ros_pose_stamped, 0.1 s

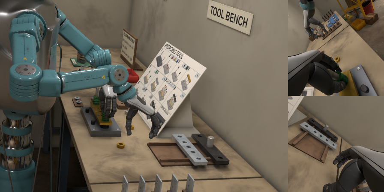R 481 -416 945, 0 0 -100, 100 -3 0, 58, tips 15 10 124, 24 83 125, 6 83 125. L 366 -150 903, 0 0 -100, -47 89 0, 22, tips 15 -27 124, 24 -64 125, 6 -64 125. Base. Camera 325 -1789 1520, 10 95 -31, 99 -7 12
right_pose: {position: {x: 0.4805, y: -0.4155, z: 0.9451}, orientation: {x: 0.719, y: 0.695, z: 0.001, w: 0.001}}
right_gripper: {position: 0.0581}
right_thumb: {thumb_x: 0.0152, thumb_y: 0.0102, thumb_z: 0.1244}
right_index: {index_x: 0.0237, index_y: 0.0834, index_z: 0.1254}
right_middle: {middle_x: 0.0062, middle_y: 0.0831, middle_z: 0.1251}
left_pose: {position: {x: 0.3656, y: -0.1500, z: 0.9034}, orientation: {x: 0.240, y: -0.971, z: 0.001, w: 0.002}}
left_gripper: {position: 0.0222}
left_thumb: {thumb_x: 0.0153, thumb_y: -0.0267, thumb_z: 0.1243}
left_index: {index_x: 0.0239, index_y: -0.0637, index_z: 0.1250}
left_middle: {middle_x: 0.0063, middle_y: -0.0642, middle_z: 0.1253}
base: {forward: 0.0000, left: 0.0000, turn_left: 0.000}

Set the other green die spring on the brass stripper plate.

right_pose: {position: {x: 0.4805, y: -0.4156, z: 0.9449}, orientation: {x: 0.719, y: 0.695, z: 0.001, w: 0.001}}
right_gripper: {position: 0.0584}
right_thumb: {thumb_x: 0.0153, thumb_y: 0.0100, thumb_z: 0.1244}
right_index: {index_x: 0.0236, index_y: 0.0836, index_z: 0.1254}
right_middle: {middle_x: 0.0062, middle_y: 0.0838, middle_z: 0.1251}
left_pose: {position: {x: 0.3656, y: -0.1501, z: 0.9024}, orientation: {x: 0.239, y: -0.971, z: 0.000, w: 0.002}}
left_gripper: {position: 0.0242}
left_thumb: {thumb_x: 0.0153, thumb_y: -0.0254, thumb_z: 0.1243}
left_index: {index_x: 0.0238, index_y: -0.0653, index_z: 0.1250}
left_middle: {middle_x: 0.0063, middle_y: -0.0658, middle_z: 0.1252}
base: {forward: -0.0001, left: -0.0001, turn_left: 0.000}
